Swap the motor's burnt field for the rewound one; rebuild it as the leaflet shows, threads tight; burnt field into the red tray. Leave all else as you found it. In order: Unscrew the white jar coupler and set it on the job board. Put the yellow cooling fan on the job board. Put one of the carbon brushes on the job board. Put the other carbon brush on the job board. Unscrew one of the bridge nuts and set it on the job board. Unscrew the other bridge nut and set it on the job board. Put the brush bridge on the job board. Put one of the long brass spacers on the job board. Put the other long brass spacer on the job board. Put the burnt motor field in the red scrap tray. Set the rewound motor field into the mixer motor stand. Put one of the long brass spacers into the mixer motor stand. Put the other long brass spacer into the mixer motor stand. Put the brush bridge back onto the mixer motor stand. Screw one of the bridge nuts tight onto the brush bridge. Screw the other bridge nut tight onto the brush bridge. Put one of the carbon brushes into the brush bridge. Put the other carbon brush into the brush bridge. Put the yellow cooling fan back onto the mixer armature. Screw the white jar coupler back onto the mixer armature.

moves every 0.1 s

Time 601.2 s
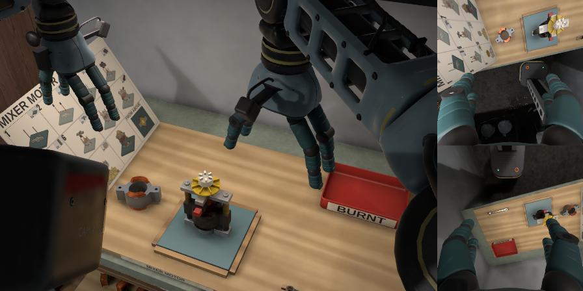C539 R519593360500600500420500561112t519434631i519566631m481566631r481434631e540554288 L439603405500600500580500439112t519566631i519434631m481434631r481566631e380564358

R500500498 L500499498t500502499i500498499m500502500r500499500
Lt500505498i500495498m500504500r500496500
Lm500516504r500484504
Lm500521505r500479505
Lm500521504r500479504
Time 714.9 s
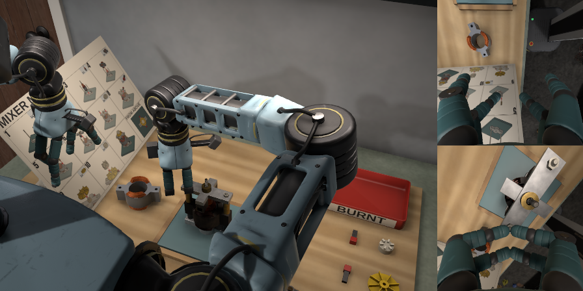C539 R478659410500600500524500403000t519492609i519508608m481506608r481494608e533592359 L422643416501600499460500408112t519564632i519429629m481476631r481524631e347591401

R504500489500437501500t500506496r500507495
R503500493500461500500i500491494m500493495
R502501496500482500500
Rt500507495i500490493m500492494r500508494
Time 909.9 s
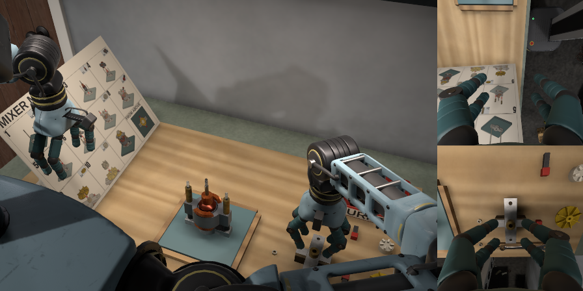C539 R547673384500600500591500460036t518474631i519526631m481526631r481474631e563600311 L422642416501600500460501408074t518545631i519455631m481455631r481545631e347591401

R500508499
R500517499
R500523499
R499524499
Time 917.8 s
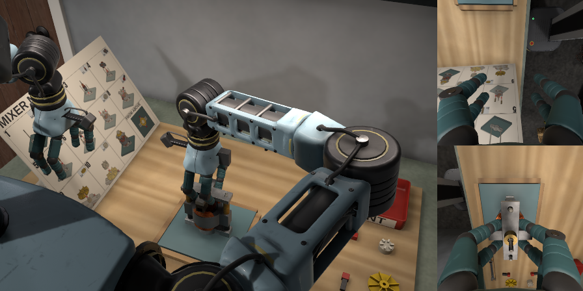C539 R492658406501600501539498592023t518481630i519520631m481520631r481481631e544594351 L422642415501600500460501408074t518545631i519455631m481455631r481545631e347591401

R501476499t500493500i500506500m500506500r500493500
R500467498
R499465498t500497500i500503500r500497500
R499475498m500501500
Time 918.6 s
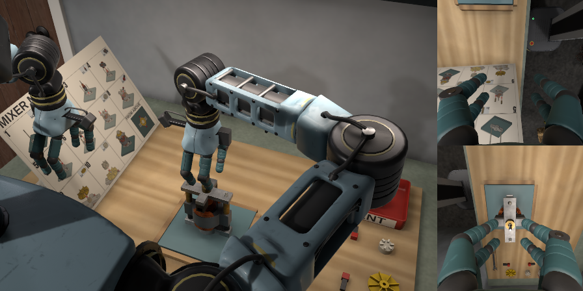C539 R492646407501600501539499592036t518474631i519526631m481526631r481474631e544589350 L422642416501600500460501408074t518545631i519455631m481455631r481545631e347591401

hold
Rt500498501i500502501m500502501r500498501
Rt500489503i500512503m500512503r500488503
Rt500476503i500526503m500526503r500474503
Rt500467500i500534500m500534500r500466500
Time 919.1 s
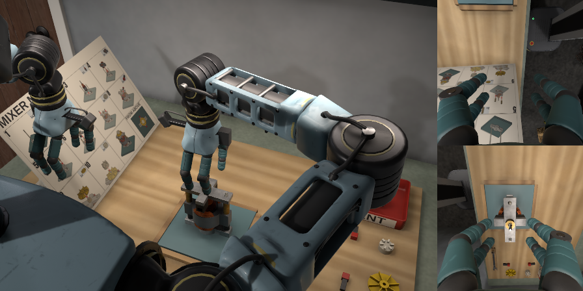C539 R492646406501600501539499592068t518457634i519542634m481542634r481458634e544589350 L422642416501600500460501408074t518545631i519455631m481455631r481545631e347591401

Rt500473498i500530497m500530497r500470497
Rt500483497
Rr500491498
hold
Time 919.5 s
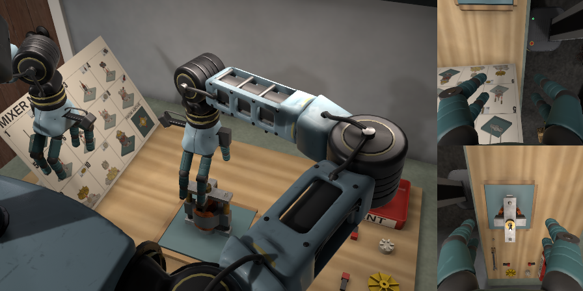C539 R492646406501600501539499592112t518435631i519565631m481565631r481435631e544589350 L422642416501600500460501408074t518545631i519455631m481455631r481545631e347591401

hold
R516500492500503500500t500512500i500488500m500488500r500512500
R534501484500505500500r500512500e521498475
R553502475500507500500t500511500i500488500m500489500r500511500e532501459
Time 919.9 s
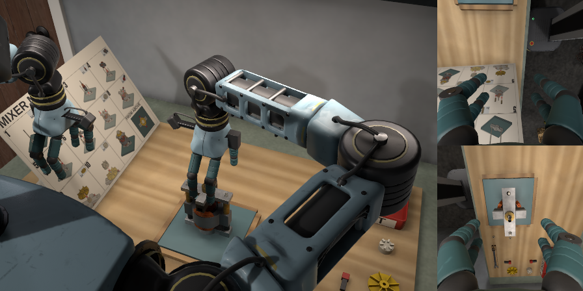C539 R499646404501600501542498591094t518445631i519556631m481556632r481444632e547589346 L422642416501600500460500408074t518545631i519455631m481455631r481545631e347591401

R565502469499508500500t500511499i500489499m500490499r500510499e534505451
R572503466499509500500t500511497i500489498m500489500r500510500e533508444
R572506466499509500500t500511492i500488493m500489495r500511496e528508442
R562518470499508500500t500517483i500486486m500488488r500511489
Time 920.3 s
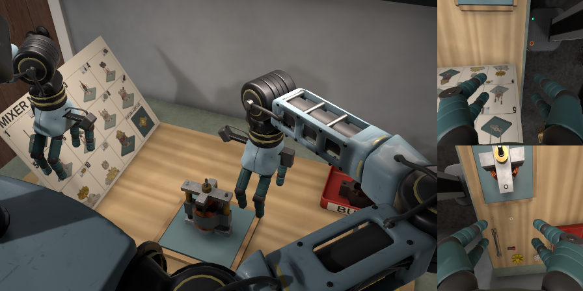C539 R519647394500600501550499587071t518457628i519544629m481545631r481454631e559591328 L422642415501600500460501408074t518545631i519455631m481455631r481545631e347591401

R548532476499507500500t500515484i500484483m500483482r500515484
R530546485t499512488i500487486m500486485r500515484
R515553492t499508493i500490490m500489489r500512488
R505553497t500508496i500492494m500492493r500509491
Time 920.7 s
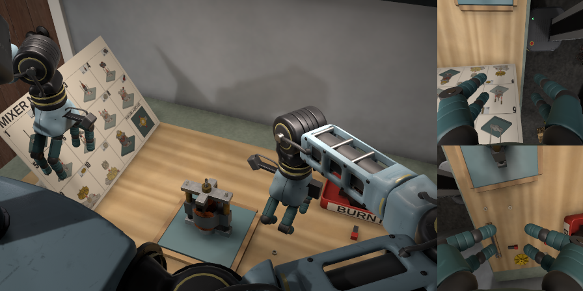C539 R532663388500600500555500583035t518475611i519527612m481527613r481472613e562597318 L422642415501600500460501408074t518545631i519455631m481455631r481545631e347591401

R501547498t500509498i500492497m500492496r500508495
R499531498t500506499i500491498m500492497r500508497
R499516498t500505500i500494499m500492499r500509499
R499505499i500494499m500494499r500506499
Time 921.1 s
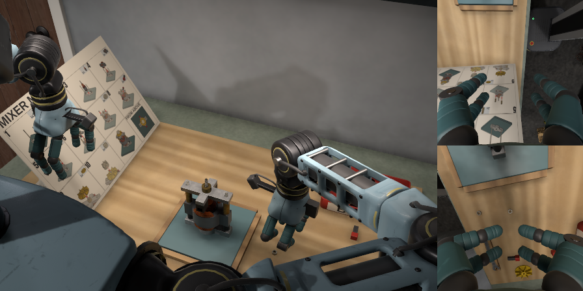C539 R532673388500600500555500583019t518483609i519518609m481518609r481482609e562601319 L422642416501600500460501408074t518545631i519455631m481455631r481545631e347591401

Rt500501499i500499499m500499499r500501499
Rt500503498i500495498m500496498r500504498
Rt500501500i500499500m500499500r500501500
Rt500503499i500496498m500495498r500504498
Rt500505497i500493496m500492496r500507496
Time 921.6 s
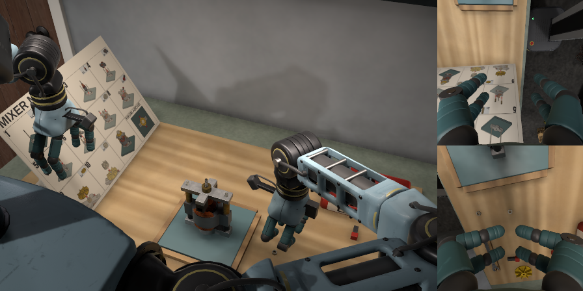C539 R532674388500600500555500583013t518486608i519515608m481515608r481485608e562601319 L422642416501600500460501408074t518545631i519455631m481455631r481545631e347591401

R499499499t500499501i500500501m500500501r500500501
hold
Ri500504503
hold
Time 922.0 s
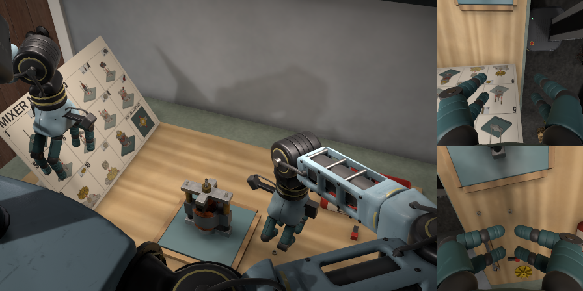C539 R532674388500600500555500583013t518485609i519514609m481514609r481485609e562601320 L422642416501600500460501408074t518545631i519455631m481455631r481545631e347591401

hold
R499514500
R499530500
R499543500
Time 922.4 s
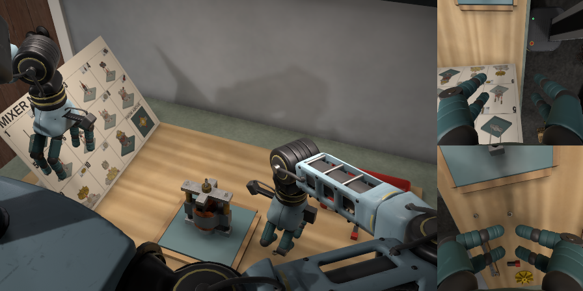C539 R532679388500600500555500583014t518485609i519515609m481515609r481485609e562602321 L422642415501600500460501408074t518545631i519455631m481455631r481545631e347591401

R499547499e496513511
R500540499
R500530498
R499517499
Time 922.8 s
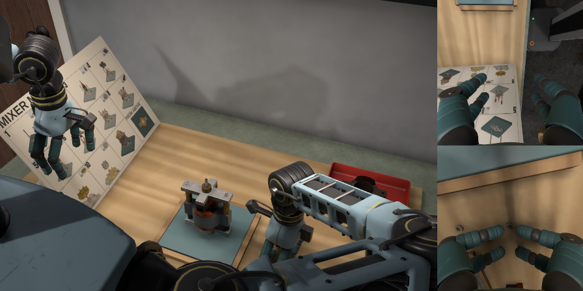C539 R532692388500600500555500583014t518485609i519515609m481515609r481485609e560606324 L422642416501600500460501408074t518545631i519455631m481455631r481545631e347591401

hold
hold
R500500499
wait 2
Rt500505500i500495500m500495500r500505500
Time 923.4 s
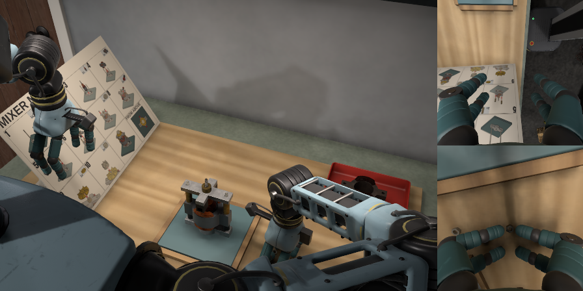C539 R532693388500600500555500583014t518485609i519515609m481515609r481485609e560607324 L422642416501600500460501408074t518545631i519455631m481455631r481545631e347591401

hold
Rt500505500i500495500m500495500r500505500
Rt500505500i500495500m500495500r500505500
Rt500499500i500500499m500495500r500505500
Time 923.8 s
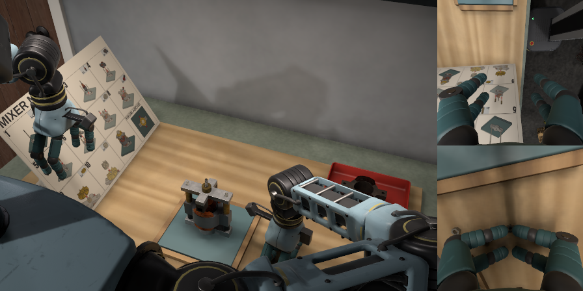C539 R532693388500600500555500583004t518490609i519510609m481510609r481490609e560607324 L422642416501600500460501408074t518545631i519455631m481455631r481545631e347591401

Rt500499500i500501500m500495500r500505500
Rt500501499i500498498m500499499r500501499
Rt500504498i500495497m500498497r500502497
R500498499m500498497
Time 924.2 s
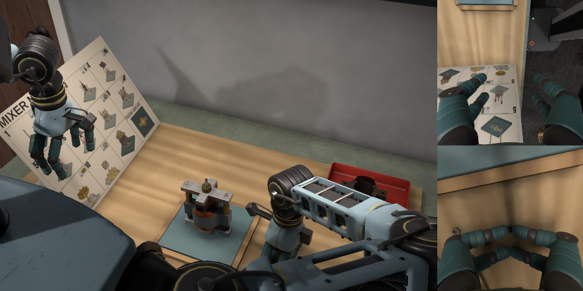C539 R532693388500600500555500583003t518491609i519510608m481507609r481493609e560607324 L422642416501600500460501408074t518545631i519455631m481455631r481545631e347591401

R500495499
R500485499i500497499
R500471499500501500500t500503499i500496498m500497498r500503498
R499457499i500495498
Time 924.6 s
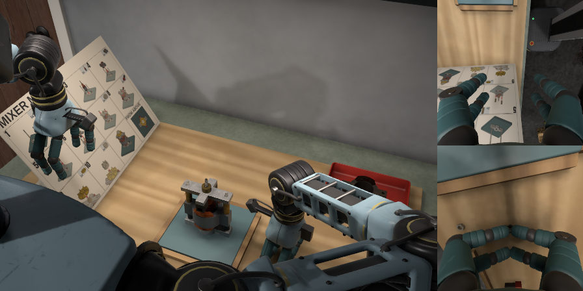C539 R532689388500600500555500583001t518492608i519509608m481506608r481493607e561605323 L422642416501600500460500408074t518545631i519455631m481455631r481545631e347591401

R499447499t500504498i500494497m500496497r500504497
R499441499i500493496m500495497r500505497
R499437499t500505497
R499436500499498500500i500492494m500494496r500506496
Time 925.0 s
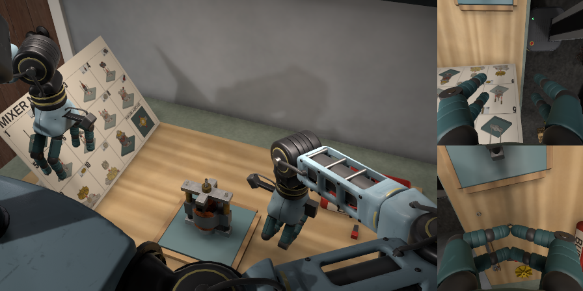C539 R532670388500600501556499583000t518492609i519509609m481506607r481494607e562600319 L422642415501600500460501408074t518545631i519455631m481455631r481545631e347591401

R497436501499496500500e499478500
R488442506499485500500
R474454515499468500500
R461469523499451500500
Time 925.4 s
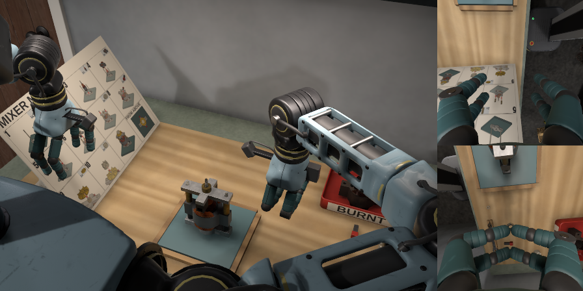C539 R529651390500600500542500591000t518493609i519509610m481506607r481494607e561593321 L422642415501600500460501408074t518545631i519455631m481455631r481545631e347591401

R452483529500441500500
R449495531500437500500
R450505530500438500500e475499547
R459515523500449500500
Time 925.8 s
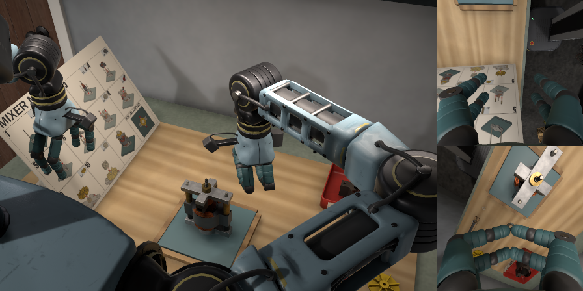C539 R513648401500600499474501596000t518493609i519509610m481506607r481494607e554592337 L422642416501600500460501408074t518545631i519455631m481455631r481545631e347591401

R475527513501469500500
R489528505
R498520500
hold
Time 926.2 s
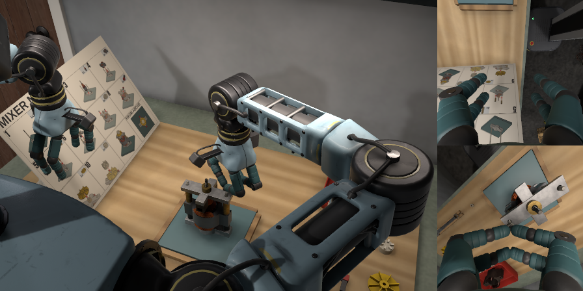C539 R506656405501600500449501586000t518493609i519509610m481506607r481494607e551594343 L422642416501600500460501408074t518545631i519455631m481455631r481545631e347591401

hold
hold
hold
R500502499500499500500
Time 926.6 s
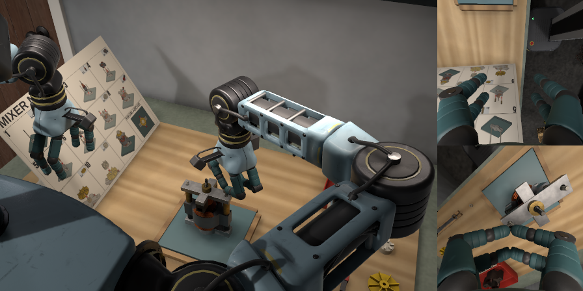C539 R506657405500600500449500586000t518493609i519509610m481506607r481494607e551595343 L422642416501600500460501408074t518545631i519455631m481455631r481545631e347591401

R500504499
R500506499
R500506499500504500500
R501505495500524500500
